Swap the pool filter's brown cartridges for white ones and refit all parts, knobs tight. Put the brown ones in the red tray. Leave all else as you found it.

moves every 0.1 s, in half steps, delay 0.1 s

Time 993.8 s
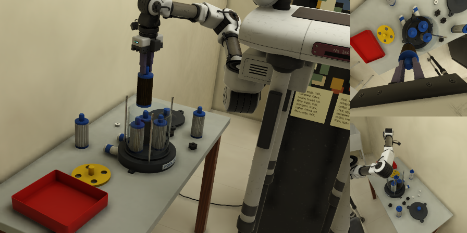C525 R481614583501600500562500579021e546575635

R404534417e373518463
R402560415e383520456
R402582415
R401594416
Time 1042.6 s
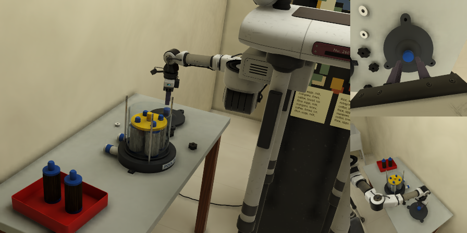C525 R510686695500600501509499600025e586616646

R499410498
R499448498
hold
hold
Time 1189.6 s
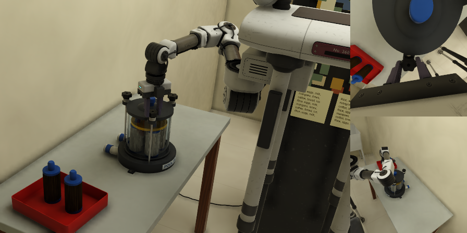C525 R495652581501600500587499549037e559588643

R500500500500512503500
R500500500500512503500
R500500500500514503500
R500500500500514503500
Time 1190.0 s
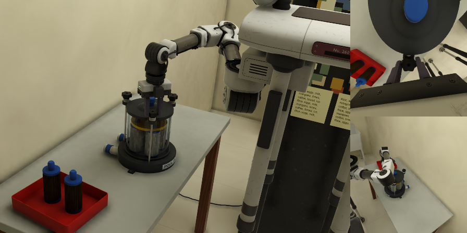C525 R495652581501600500591499542037e560587643

R500500500500496500500
hold
hold
hold
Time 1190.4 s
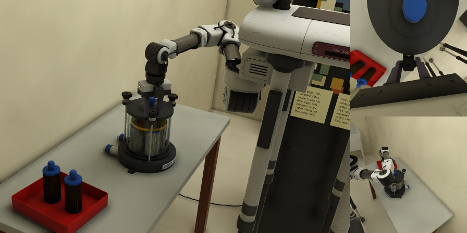C525 R495652581500600500590500543037e560587643

hold
R500500500500498500519
hold
hold
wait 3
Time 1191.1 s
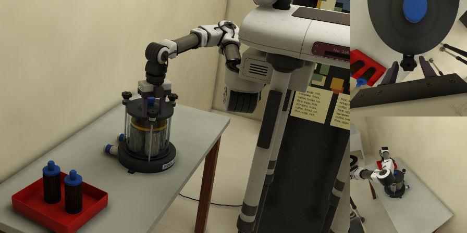C525 R495652581501600500590499543056e560587643

hold
hold
R500484500500498500500
R498468504500492500500
R489452513500472500500
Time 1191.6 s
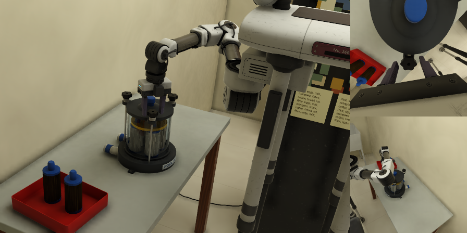C525 R495649581501600500589500546056e560586643

R482450523500450500500
R473464534499422498500
R465484544500400500500
R460496551500388500500
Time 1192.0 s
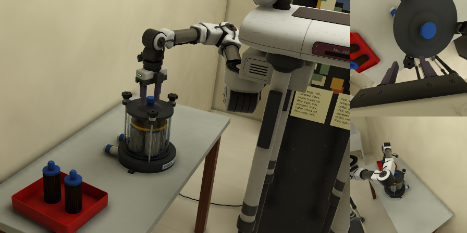C525 R489642588501600500554500584056e559592644

R458500552502386499500e478560513
R461500552502384499500
R460500551500384500500
R460500551500386500500e491512501
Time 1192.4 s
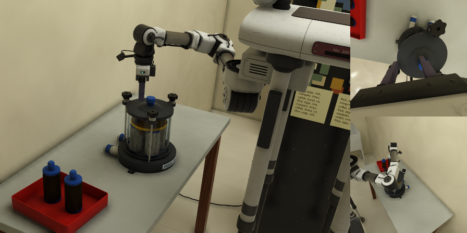C525 R481642599501600500475501597056e554603646

R462500550500388500500e492500499
R463498551503386500500e495482496
R463500551500386500500e492484496
R462500550500390500500e493470493
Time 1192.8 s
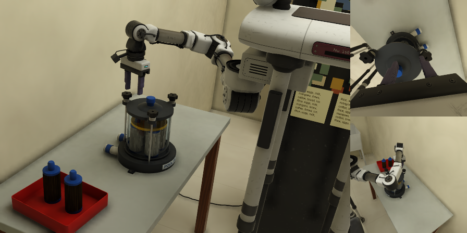C525 R473642609501600500412501548056e553601646

R465502544500400500500e496460491
R474504533501424502500e497470492
R485510520501452502500
R494532512500476500500
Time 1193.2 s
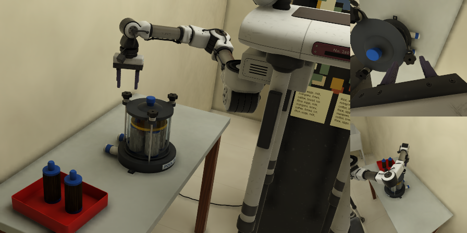C525 R467643617501600500400500494056e552597644

R498552504
R500552500
R500536500501500502460
R501518502501500502460
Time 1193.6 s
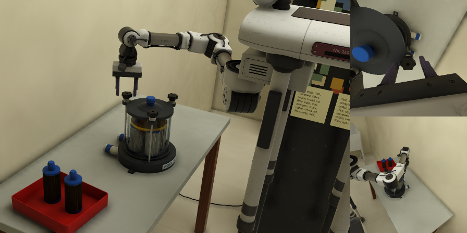C525 R467653617501600500400501490056e552601646

R500506500500500500460
hold
R500500500500500500460
R499500498500500500460
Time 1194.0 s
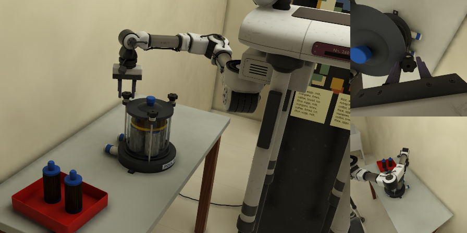C525 R468654617501600500400501490037e552602646

R497500500
hold
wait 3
R496500498501546502500
R496500498501592502500
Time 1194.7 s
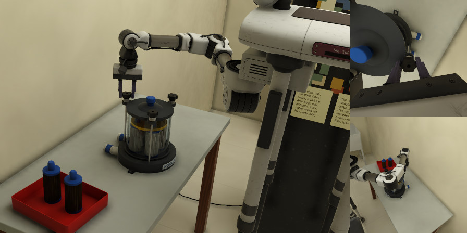C525 R468654617501600500400501501037e552601646

R496500498500614503500
R494500499500616503500
R494500499501616502500
R494500499502616503500
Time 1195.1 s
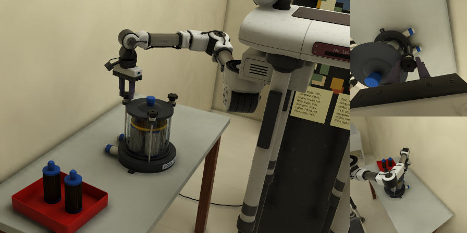C525 R467654617502600499433502574037e552596645

R496500501502616503500
R496500501502616503500
R497500500502616503500
R497500500504616502500
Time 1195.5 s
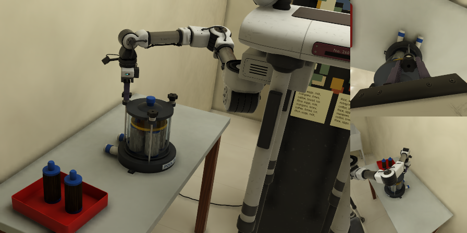C525 R467654617501600499509501600037e553591643

R497500500504616502500
R497500500503610500500e500490497
R497500500503584500500e496516505
R497500500503556500500
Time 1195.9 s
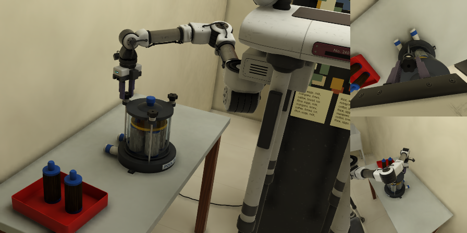C525 R467654618501600499573500569037e554590643

R497500500503540500500
R497500500503534500500
R497500500500528500500
R497500500500520500500
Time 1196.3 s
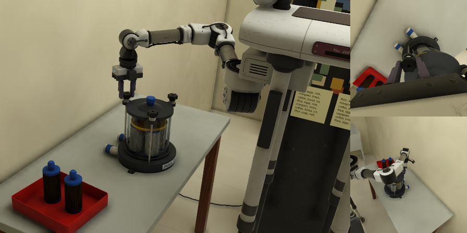C525 R467654618501600500587499550037e554589643

R497500500500516500500
R500500500500498500500
hold
hold
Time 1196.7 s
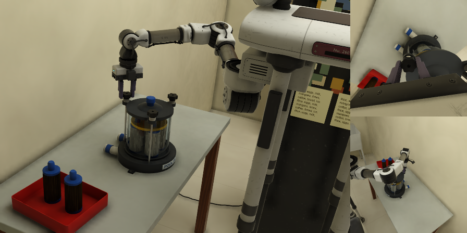C525 R467654618501600500588499548037e554588642

hold
hold
R500500500500498500519
hold
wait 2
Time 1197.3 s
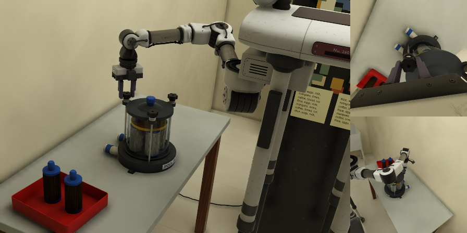C525 R467654618501600500588499548052e554588642

hold
hold
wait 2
R500486500
R500468500500498500500
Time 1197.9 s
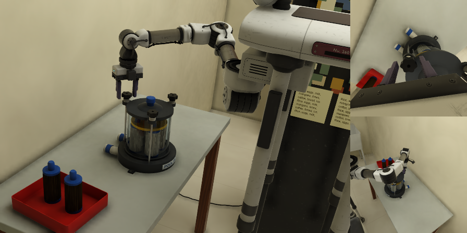C525 R467653618501600500587499549056e554588642

R507450500500488500500
R518444502500472500500
R535458504500444500500
R551480506499416498500
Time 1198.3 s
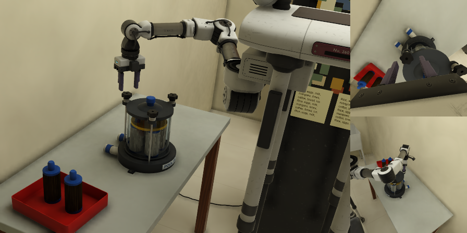C525 R471643618501600500575500566056e558585642

R562496507499398498500
R567500508499390498500
R569500507499386498500
R569500507500384500500
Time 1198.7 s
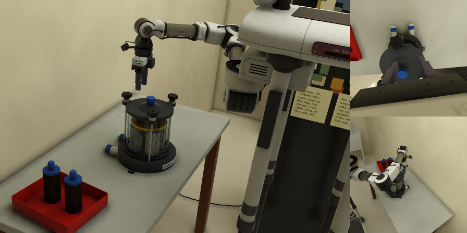C525 R485642620501600499507501600056e570592645

R570500509500384500500e567530501
R570500509500386497500e567514494
R569500507500386497500e570500487
R567500508499386498500e570502484
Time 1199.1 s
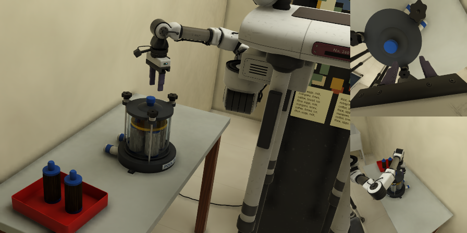C525 R499642622501600500431501573056e585597644

R565500508499392498500e569494480
R559502507499404498500e560504481
R542504504499428498500e541514488
R526512501499454498500
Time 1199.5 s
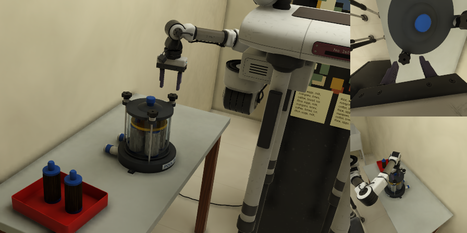C525 R511642623500600500401501514056e598598640

R511534502499478498500
R506552501
R501550502
R500534500500500500460
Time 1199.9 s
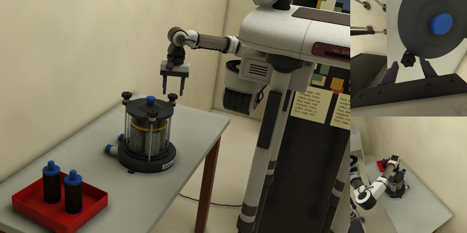C525 R513650623501600499400501504056e600604641

R500516500500500500460
R500504500501500502460
hold
R500500500500500500460
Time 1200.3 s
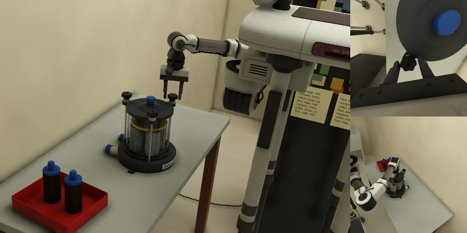C525 R513652623501600500400501504038e600605641

R497500500500500500490
R497500500500500500490
R497500500500500500490
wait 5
R498500501500546500500
R498500501500592500500
R498500501500614500500
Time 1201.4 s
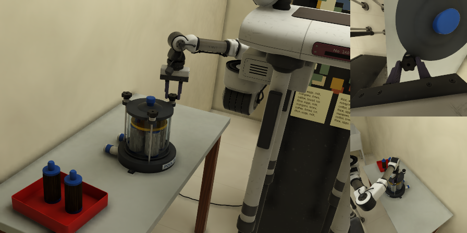C525 R513652623501600499403501524038e601602640

R498500501501616502500
R498500501503616500500
R498500501503616500500
R498500501503616500500
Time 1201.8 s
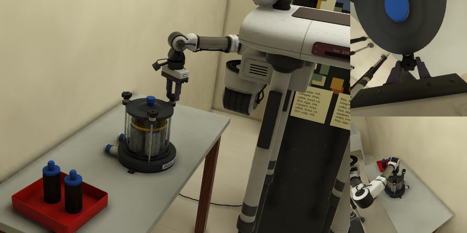C525 R513653623501600499452501588038e601594638

R498500501503616500500
R498500501503616500500e499464488
R498500501503616500500e498488497
R498500501504616499500e498488497
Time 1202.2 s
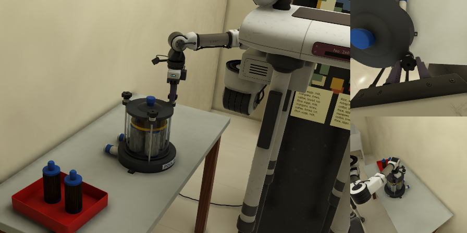C525 R513653623501600498533501595038e602588636

R498500501504610499500e497502502
R500500503504582499500e498506504
R500500503502552499500
R500500503502538499500
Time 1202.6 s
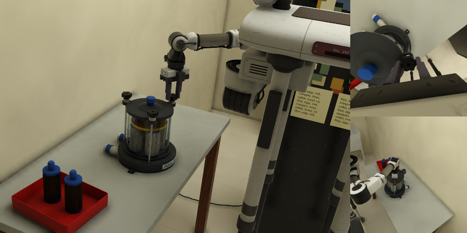C525 R513653623500600499584500554038e602589636

R500500503502534499500
R500500503502528499500
R500500503502520499500
R500500500500500500500
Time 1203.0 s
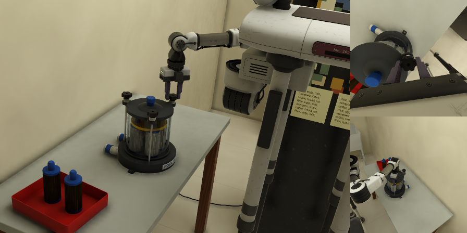C525 R513653623500600499593500536038e602587635

hold
hold
hold
hold
R500500500500498500518
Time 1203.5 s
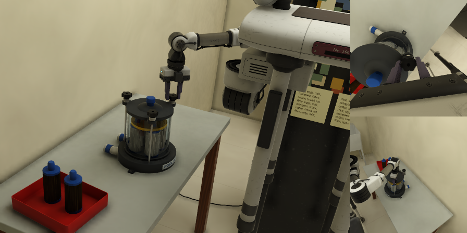C525 R513653623500600499593500536037e602587635

hold
hold
hold
R500500500500498500500
hold
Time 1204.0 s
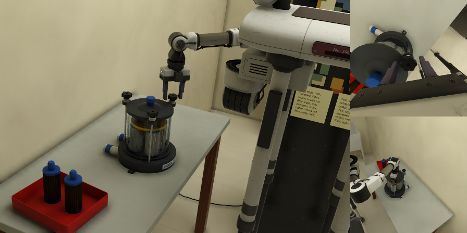C525 R513653623500600499593500537056e602587635

hold
hold
R500484500
R500464500
R498436501e499496498
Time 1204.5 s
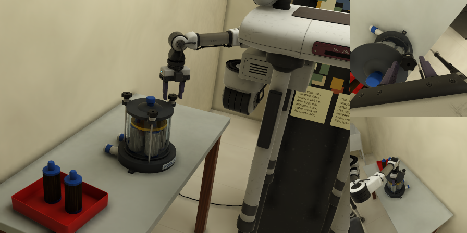C525 R513650623500600499593500537056e602585635

R498414501e497504502
R500402500e496490498
R501402502500500500525
R505422511
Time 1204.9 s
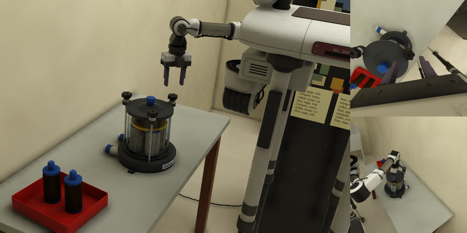C525 R513632623500600499593500537056e602583634

R512448521
R517480530
R518502532
R512508521
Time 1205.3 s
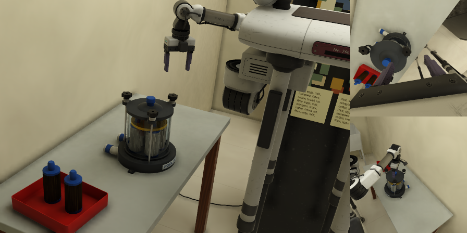C525 R516624628500600499593501537081e604582632

hold
hold
hold
hold
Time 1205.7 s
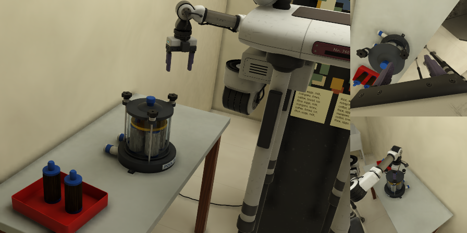C525 R517624629500600499593500537081e605583632

hold
hold
hold
hold
